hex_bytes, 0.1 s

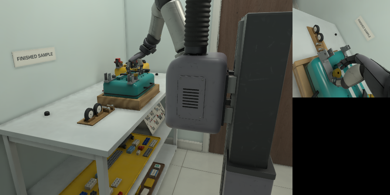R -61 225 1105, 0 100 1, -100 0 1, 33, tips 12 17 104, 20 62 105, 5 63 105, -8 34 54. Base. Camera 1153, 0 31 95, 100 1 0

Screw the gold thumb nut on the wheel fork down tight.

8008008008017FC58D937800800800800800800800800800800800800800800800
